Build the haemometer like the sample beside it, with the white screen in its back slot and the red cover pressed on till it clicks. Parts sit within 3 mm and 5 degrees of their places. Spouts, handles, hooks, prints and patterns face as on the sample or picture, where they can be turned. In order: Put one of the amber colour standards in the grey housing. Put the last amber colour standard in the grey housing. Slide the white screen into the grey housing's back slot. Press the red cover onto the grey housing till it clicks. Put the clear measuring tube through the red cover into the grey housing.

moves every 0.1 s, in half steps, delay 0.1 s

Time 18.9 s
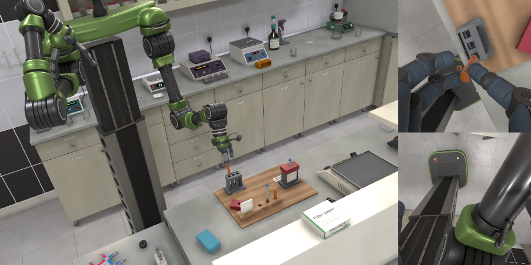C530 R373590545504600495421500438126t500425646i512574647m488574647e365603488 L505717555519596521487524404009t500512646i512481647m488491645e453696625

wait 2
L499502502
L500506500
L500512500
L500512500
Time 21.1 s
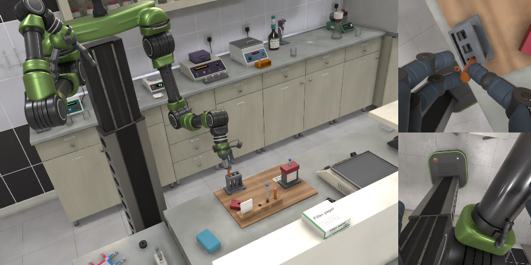C530 R373590545504600495421500438126t500425646i512574647m488574647e364603487 L505728555518596519486522403009t500512646i512481647m488491645e450697629

L498554504
L499542502
L499530502
hold
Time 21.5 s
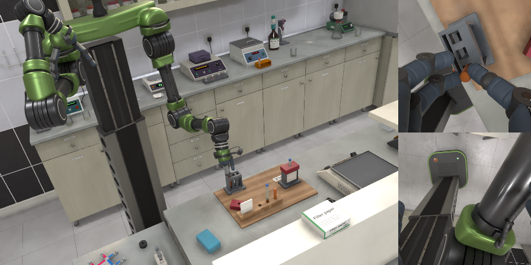C530 R373590545504600495421500438126t500425646i512574647m488574647e365603488 L505736555518597519486521403009t500512646i512481647m488491645e449698631

hold
hold
hold
L501500503t500501500m500504499
Lt500500501m500501500
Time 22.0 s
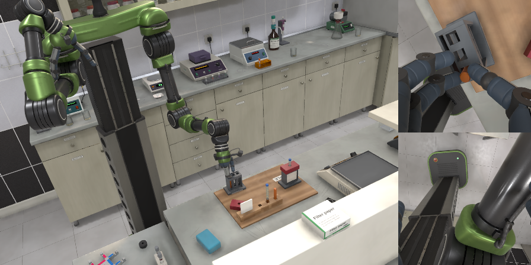C530 R373590545504600495421500438126t500425646i512574647m488574647e365603488 L505737555518597519486521403009t500512646i512481647m488491645e449698631

Lt500501500i500498500m500498500
Lt500502500i500497500m500497500
L501498503t500504499i500495500m500497499
L499492502t500509500m500494500
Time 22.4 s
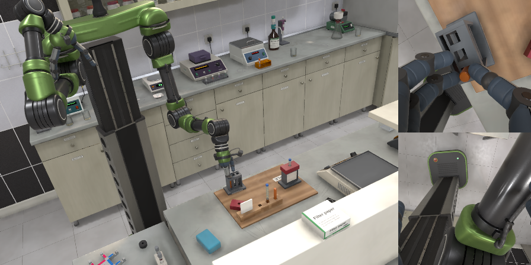C530 R373590545504600495421500438126t500425646i512574647m488574647e365603488 L505737555518597519486521403013t500513646i512479647m488488646e449698631

L499478502t500509500i500499500m500494501
L499458502t500505500i500502500m500495501
L504426500t500501500i500504500
L514398496501502498500m500498500
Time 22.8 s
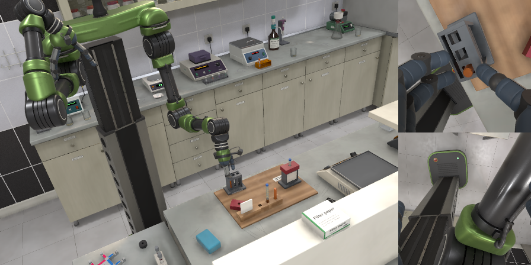C530 R373590545504600495421500438126t500425646i512574647m488574647e365603488 L505733555518597519486521403024t500522646i512478647m488482646e449697630

L535386482501504498500
L556392469
L582420454503506499500
L601452443
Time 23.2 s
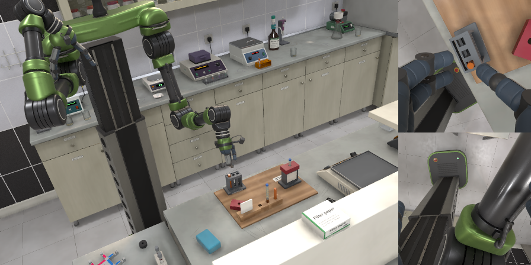C530 R372590545504600495421500438126t500425646i512574647m488574647e365603488 L511716551519596518485522404023t500521646i512480647m488481646e458693620

L611490437502506501500
L615518435500506500500
L613542438501508498500
L607558442
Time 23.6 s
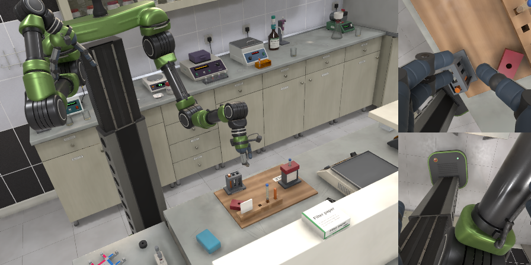C530 R373590545504600495421500438126t500425646i512574647m488574647e364603487 L529714540519596520481523405023t500521646i512480647m488481646e471685608

L598574446501506498500
L588582452499506497500
L571582461
L555574470499504497500
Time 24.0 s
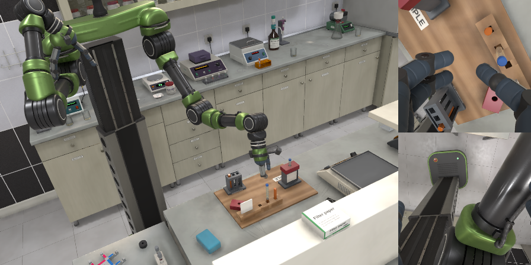C530 R373590545504600495421500438126t500425646i512574647m488574647e364603487 L545726531520596520478524405023t500521646i512480647m488481646e481675600

L536560481
L522542489
L512524495
hold
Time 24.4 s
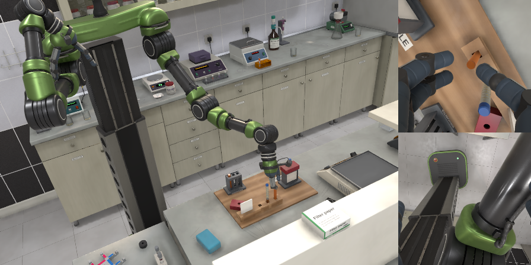C530 R373590545504600495421500438126t500425646i512574647m488574647e364603487 L552736527521596520477525406023t500521646i512480647m488481646e485669596

hold
L498500504
hold
hold
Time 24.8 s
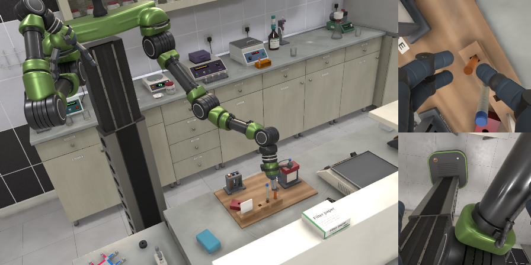C530 R373590545504600495421500438126t500425646i512574647m488574647e364603487 L552737527521596520477524406023t500521646i512480647m488481646e485669596

L498508504
L496516503
L496524503
L496524503
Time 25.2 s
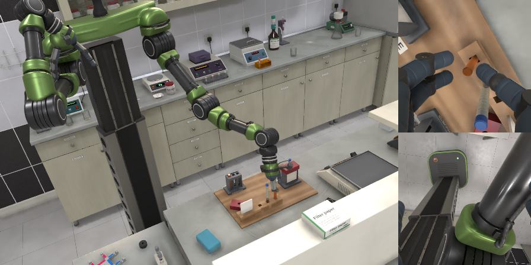C530 R373590545504600495421500438126t500425646i512574647m488574647e364603487 L552739527521596520477524406023t500521646i512480647m488481646e485669596

L499520502
L498514504
hold
hold
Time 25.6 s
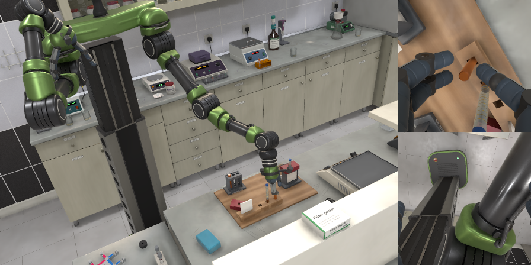C530 R373590545504600495421500438126t500425646i512574647m488574647e364603487 L552742527521596520477524406023t500521646i512480647m488481646e486668595

hold
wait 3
L499498502499502502500
hold
hold
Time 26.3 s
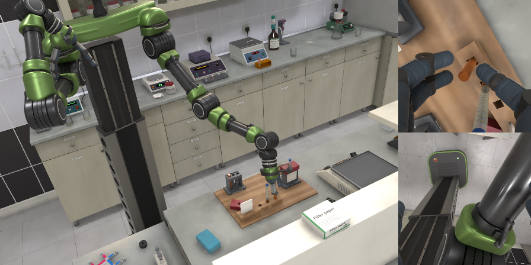C530 R373590545504600495421500438126t500425646i512574647m488574647e364603487 L552742527521596519476524406023t500521646i512480647m488481646e486668595

hold
Lt500493500m500504501
Lm500506499
Lt500493500m500507499
Lm500508498
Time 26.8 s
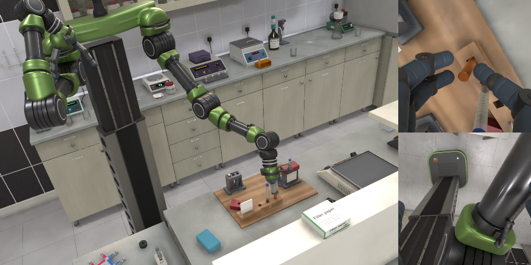C530 R373590545504600495421500438126t500425646i512574647m488574647e364603487 L552742527521596519476524406016t500515646i512480647m488484646e486668595

Lm500507498
Lm500507498
Lt500498499m500507498
Lt500497499m500507498
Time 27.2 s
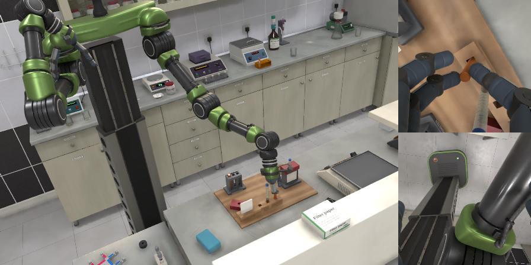C530 R373590545504600495421500438126t500425646i512574647m488574647e364603487 L552742527521596519476524406011t500514646i512480647m488490645e486668595

Lt500495498m500507498
Lt500494498
Lt500493497
Lt500492497
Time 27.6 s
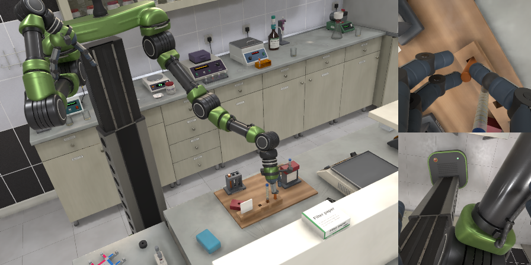C530 R373590545504600495421500438126t500425646i512574647m488574647e364603487 L552742527521596519476524406010t500513646i512480647m488491645e486668595

hold
hold
L498490504
L498480504
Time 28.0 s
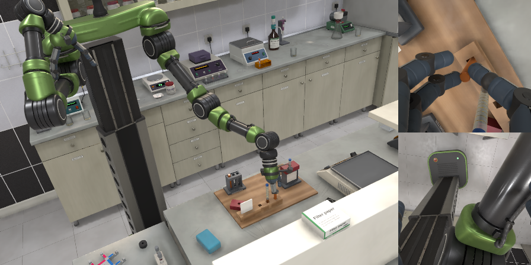C530 R373590545504600495421500438126t500425646i512574647m488574647e364603487 L552742527521596519476524406009t500512645i512480647m488491646e486668595

L498466504
L495454504
L491440509500502500500
L482432517500504500500
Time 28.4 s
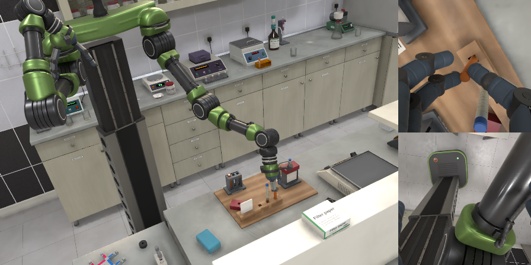C530 R373590545504600495421500438126t500425646i512574647m488574647e364603487 L552737527521596519476524406009t500512645i512480647m488491646e485670596

L466426529500510500500
L448428545500514500500
L429436559500518500500
L416446571500520500500
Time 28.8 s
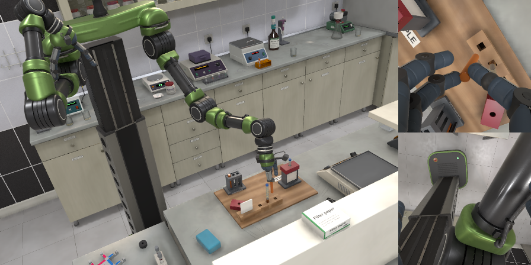C530 R373590545504600496421500438126t500425646i512574647m488574647e364603487 L546725531522596517471523407009t500512645i512480647m488491646e479678603

L408458577502522501500
L405468578502522501500
L406476577502522501500
L411484572502520501500
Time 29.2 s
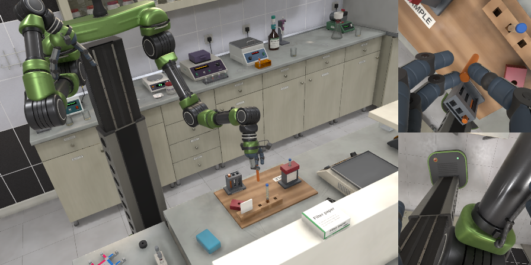C530 R373590545504600495421500438126t500425646i512574647m488574647e364603487 L532718544524596514460523411009t500512645i512480647m488491646e468688614

L419490565502518501500
L430496558502514501500
L445500547502510501500
L458502536
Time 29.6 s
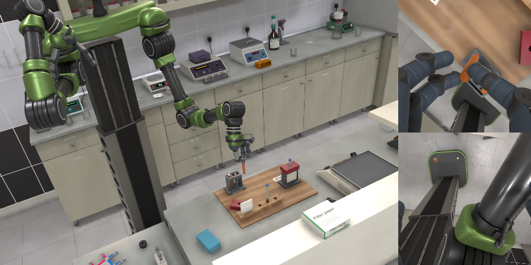C530 R373590545504600495421500438126t500425646i512574647m488574647e364603488 L519716554526596512451524416009t500512645i512480647m488491646e459694622

L473502524500504500500
L482500516
L491500509500502500500
hold
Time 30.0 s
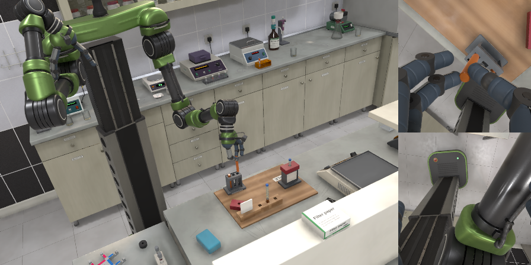C530 R373590545504600495421500438126t500425646i512574647m488574647e365603488 L514717558526596512449524417009t500512645i512480647m488491646e456695625

hold
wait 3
L499502506
L498504508
L498508508
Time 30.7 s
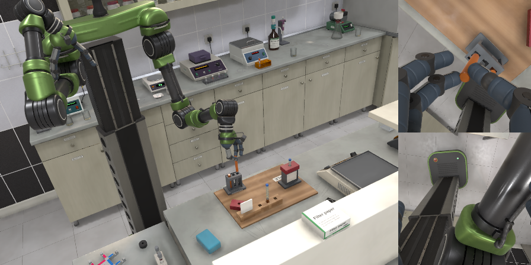C530 R373590545504600495421500438126t500425646i512574647m488574647e364603488 L514717558526596512449524417009t500512645i512480647m488491646e456695626

L500508504
L498510504
L499512502
L499512502
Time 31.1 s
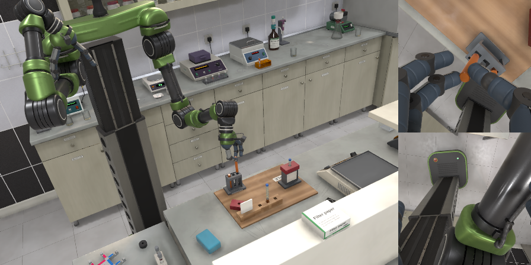C530 R373590545504600495421500438126t500425646i512574647m488574647e364603488 L514719559526596512449524417009t500512645i512480647m488491646e455696627

L499512502
L499512502
L499512502
hold
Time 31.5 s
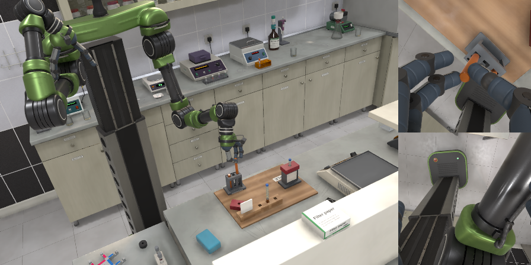C530 R373590545504600495421500438126t500425646i512574647m488574647e364603488 L514721559526596512449524417009t500512645i512480647m488491646e455696627

hold
L500500504
hold
hold
hold
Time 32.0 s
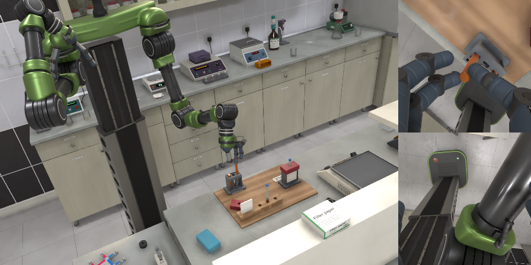C530 R373590545504600495421500438126t500425646i512574647m488574647e364603488 L514722559526596512449524417009t500512645i512480647m488491646e455696627

L502514501501500503500
L504530500502500505500
L505548498503500506500
L504556500
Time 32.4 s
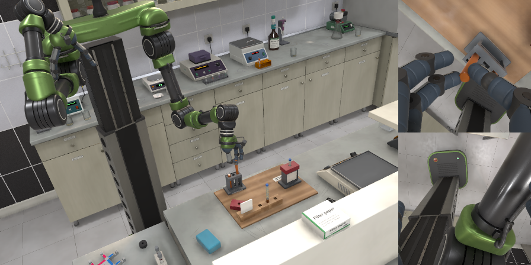C530 R373590545504600495421500438126t500425646i512574647m488574647e364603488 L514725559524596513449524418009t500512645i512480647m488491646e455696627

L502558501
L499554502
L498542504
L498530504
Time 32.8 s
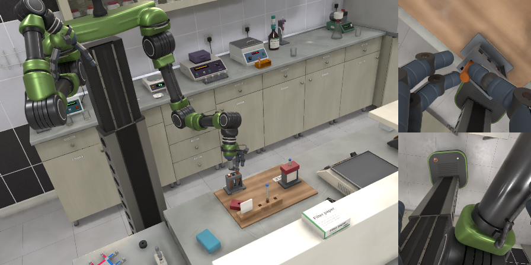C530 R373590545504600495421500438126t500425646i512574647m488574647e364603488 L515734558523596514448524418009t500512645i512480647m488491646e454696628

hold
hold
hold
hold
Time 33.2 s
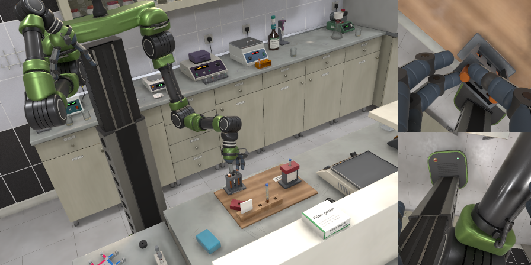C530 R373590545504600495421500438126t500425646i512574647m488574647e364603488 L514737558523596513448524418009t500512645i512480647m488491646e454696629

Lt500501500m500505498
Lt500501500m500502499
Li500499500m500499500
L499500502t500501500i500497500m500497500
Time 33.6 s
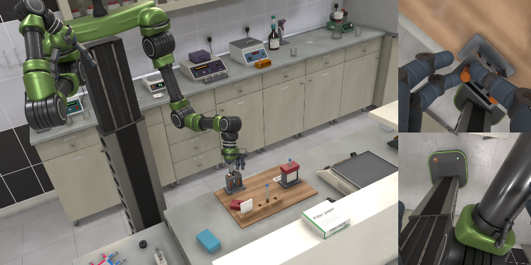C530 R373590545504600495421500438126t500425646i512574647m488574647e364603488 L514737558523596513448524418011t500514646i512480647m488491646e454696629

Lt500502500i500496500m500496500
Lt500504500i500495500m500496500
Lt500516500i500488500m500486501
Lt500527499i500481500m500478501
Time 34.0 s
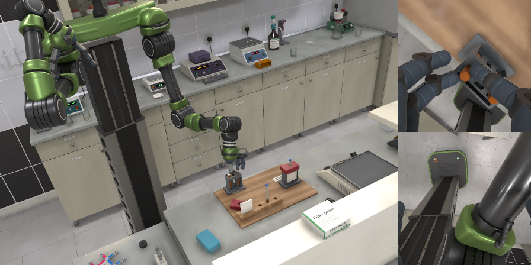C530 R373590545504600495421500438126t500425646i512574647m488574647e365603488 L514737558523596513448524418017t500516645i512476647m488486646e454696629

Lt500535498i500480500m500476500
Lt500533498i500488500m500483500
Lt500517499i500496500
Lt500498501i500502500m500496500
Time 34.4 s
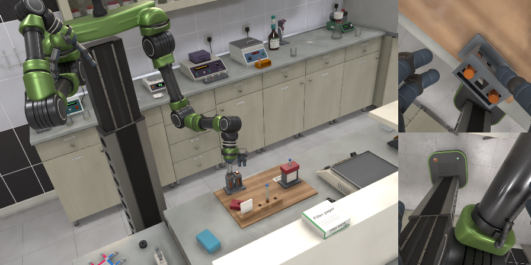C530 R373590545504600495421500438126t500425646i512574647m488574647e365603488 L514737558523596513448524418074t500551644i512457647m488462647e454696629

Lt500490502
hold
Lt500495501
hold
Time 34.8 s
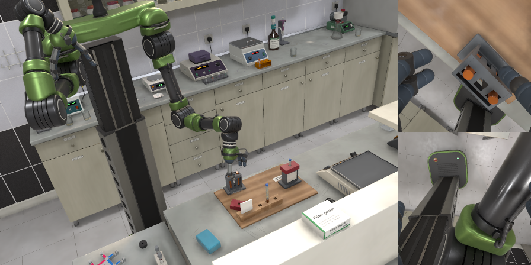C530 R373590545504600495421500438126t500425646i512574647m488574647e364603488 L514737558523596513448524418067t500543645i512459647m488460647e454696629

hold
L501498503
L501492503
L499478502
L500464500498502499500
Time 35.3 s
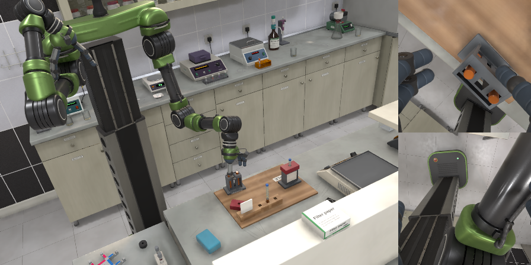C530 R373590545504600495421500438126t500425646i512574647m488574647e365603488 L515736558523596513448524418065t500542645i512459647m488460647e454696629

L499458488494508499500
L500460475488516498500
L503472452479526497500
L504484434472536494500
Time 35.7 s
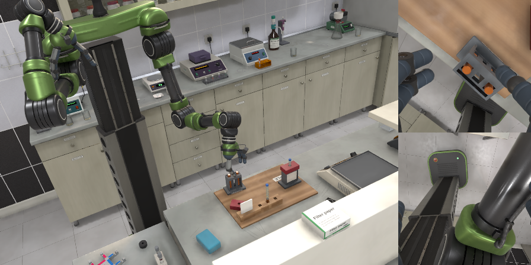C530 R373590545504600495421500438126t500425646i512574647m488574647e364603488 L515730554525597506442520421065t500542645i512459647m488460647e455696627

L505498423466542491500
L506506421464544487500
L505510423463544484500
L504512425463544480500
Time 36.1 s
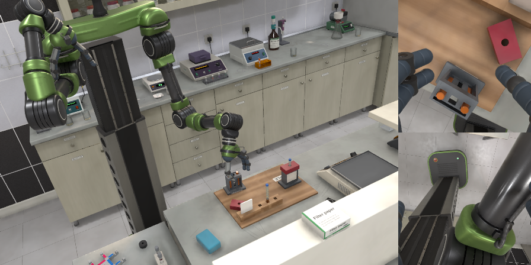C530 R373590545504600495421500438126t500425646i512574647m488574647e365603488 L516730540529594481425510434065t500542645i512459647m488460647e456695626

L503514427462544477500
L503516427463542476500
L506516426464540474500
L506516426466538470500
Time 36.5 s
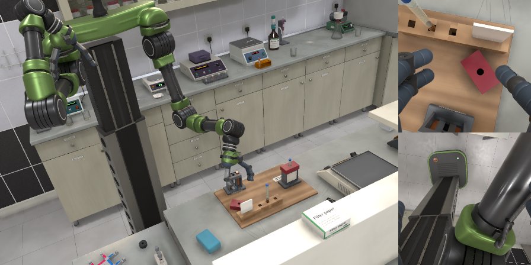C530 R373590545504600495421500438126t500425646i512574647m488574647e364603488 L516733527533583455413508452065t500542645i512459647m488460647e456695625

L504514429470532472500
L503512436475526475500
L503508449481520481500
L501506464487514486500
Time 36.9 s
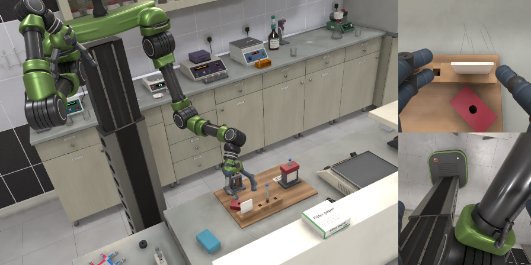C530 R373590545504600495421500438126t500425646i512574647m488574647e364603488 L517735515535570437407515465065t500542645i512459647m488460647e458694623

L502502480
hold
hold
hold
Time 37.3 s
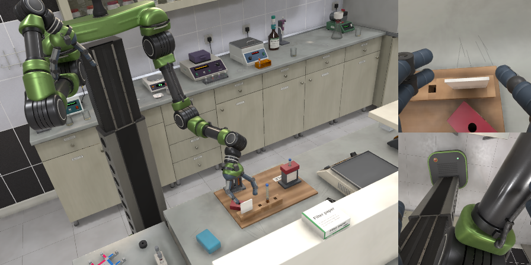C530 R373590545504600495421500438126t500425646i512574647m488574647e364603487 L517735512535567434407517468065t500542645i512459647m488460647e459694622

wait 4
L501498503
hold
hold
L499510502
L499520502
L499530502
L501530503
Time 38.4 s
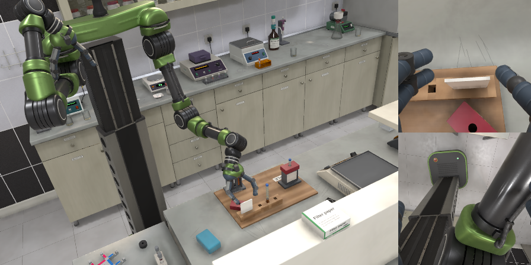C530 R373590545504600495421500438126t500425646i512574647m488574647e364603488 L517737512535567434407517468065t500542645i512459647m488460647e459694621

L501524503
L500516504
L499508502
hold
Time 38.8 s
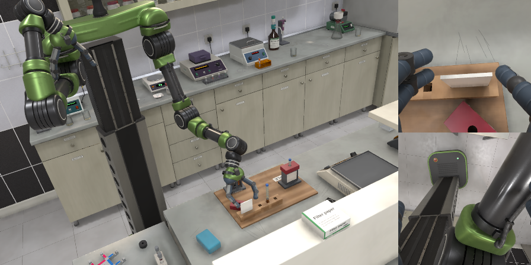C530 R373590545504600495421500438126t500425646i512574647m488574647e364603488 L518741512535567434407517468065t500542645i512459647m488460647e459693621

hold
hold
Lt500493500m500508500
hold
hold
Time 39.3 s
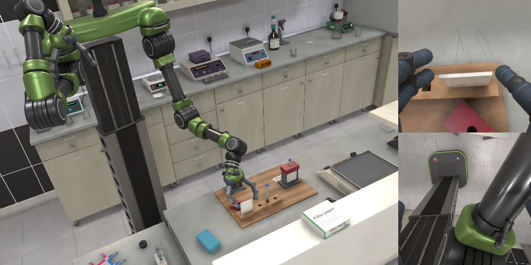C530 R373590545504600495421500438126t500425646i512574647m488574647e364603488 L517742512535567434407517468061t500539646i512459647m488463647e459693621

Lt500498500m500507500
Lt500498500m500507500
hold
Lt500496500
hold
Lt500494499
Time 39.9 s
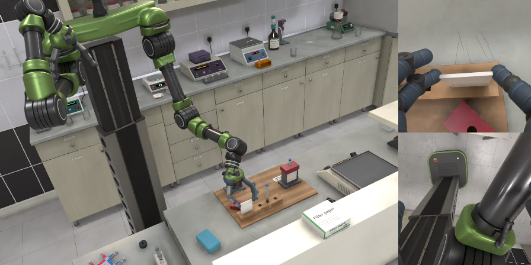C530 R373590545504600495421500438126t500425646i512574647m488574647e364603488 L517742512535567434407517468056t500536646i512459647m488468647e459693621

Lt500493499
hold
hold
L500492504
L500482504
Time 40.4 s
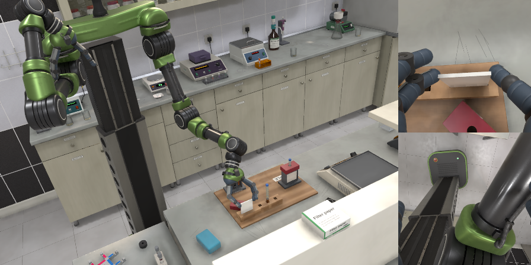C530 R373590545504600495421500438126t500425646i512574647m488574647e364603488 L517742512535567434407517468055t500535646i512459647m488467648e459693621

L501468503
L498454504
L497444510
L494440519500502500500
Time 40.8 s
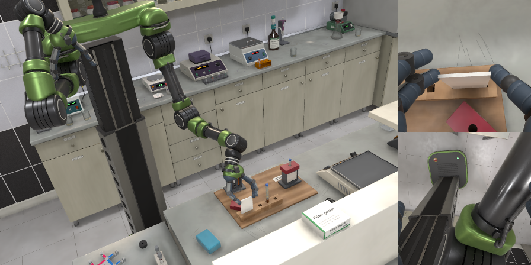C530 R373590545504600495421500438126t500425646i512574647m488574647e364603488 L517736513535567434407517468055t500535646i512459647m488467648e459694622

L492438539
L486434559
L480434583500504500500
L477436601
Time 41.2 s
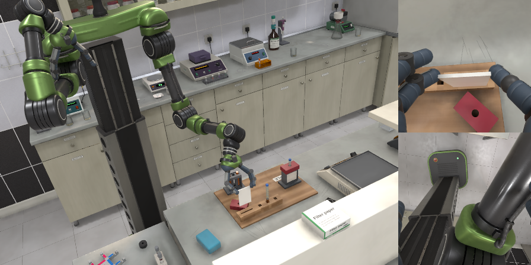C530 R373590545504600496421500438126t500425646i512574647m488574647e364603487 L516725521534567434406517469055t500535646i512459647m488467648e455696627

L475442614500506500500
L473450617
L473460617500504500500
L472470615500504500500
